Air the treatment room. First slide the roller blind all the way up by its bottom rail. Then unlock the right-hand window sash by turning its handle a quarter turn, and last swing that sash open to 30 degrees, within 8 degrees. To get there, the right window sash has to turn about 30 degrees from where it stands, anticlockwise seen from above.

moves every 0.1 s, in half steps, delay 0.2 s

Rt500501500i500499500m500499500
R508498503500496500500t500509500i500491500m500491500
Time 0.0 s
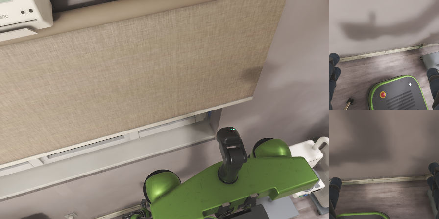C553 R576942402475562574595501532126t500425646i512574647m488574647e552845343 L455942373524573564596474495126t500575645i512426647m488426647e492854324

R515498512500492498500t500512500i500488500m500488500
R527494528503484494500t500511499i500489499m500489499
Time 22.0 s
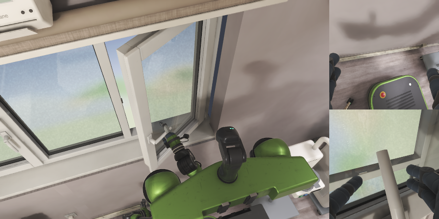C553 R481788420455540580518592464066t500458646i512541647m488541647e562850363 L455942373524573564596473495126t500575645i512426647m488426647e492854324

R560520443513508512500
R561530449513508512500
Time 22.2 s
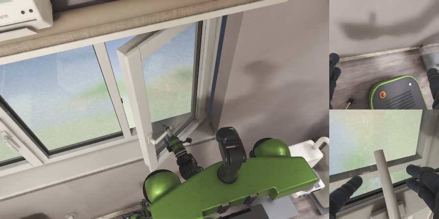C553 R485788415456536582514593467066t500458646i512541647m488541647e565851361 L455942373524573564596473495126t500575645i512426647m488426647e492854324

R555534461511508509500
R546534470507506509500
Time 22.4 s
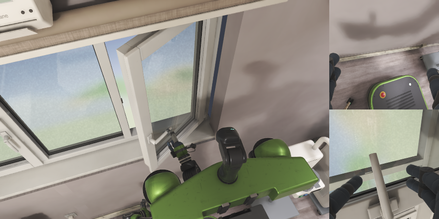C553 R491791409456529585509595472066t500458646i512541647m488541647e577853358 L455942373524573564596473495126t500575645i512426647m488426647e492854324

R535528478505504507500
R524522485
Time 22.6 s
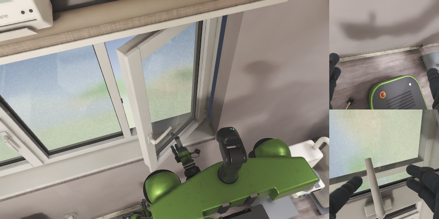C553 R496794406457526587505596474066t500458646i512541647m488541647e585854358 L455942373524573564596474495126t500575645i512426647m488426647e492854324

R513512492502502502500
R506506497
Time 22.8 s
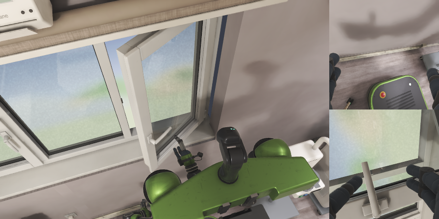C553 R498796405457524587504597475066t500458646i512541647m488541647e587854359 L455942373524573564596474495126t500575645i512426647m488426647e492854324

hold
hold
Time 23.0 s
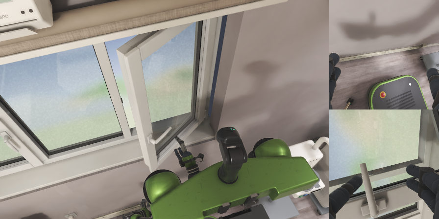C553 R499797404458523588503597475066t500458646i512541647m488541647e590854359 L455942373524573564596474495126t500575645i512426647m488426647e492854324

hold
R502498498
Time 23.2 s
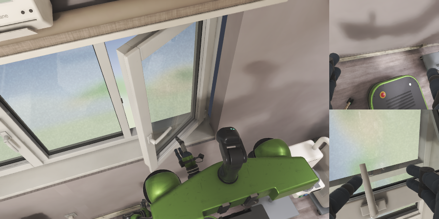C553 R499797404458523588503597475066t500458646i512541647m488541647e590854359 L455942373524573564596474495126t500575645i512426647m488426647e492854324

hold
hold
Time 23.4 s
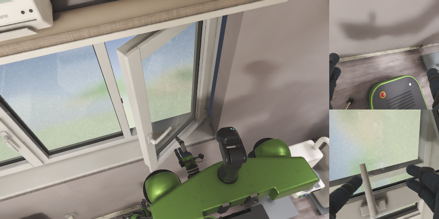C553 R499797404458523588503597475066t500458646i512541647m488541647e590854359 L455942373524573564596474495126t500575645i512426647m488426647e492854324

hold
hold
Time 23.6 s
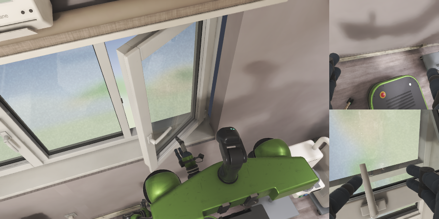C553 R499797404458523588503597475066t500458646i512541647m488541647e590854359 L455942373524573564596474495126t500575645i512426647m488426647e492854324

hold
hold
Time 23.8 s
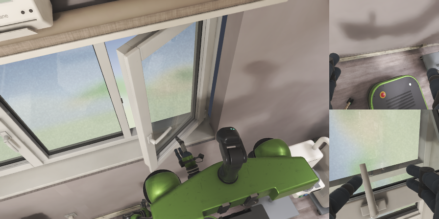C553 R499797404458523588503597475066t500458646i512541647m488541647e590854359 L455942373524573564596474495126t500575645i512426647m488426647e492854324

done
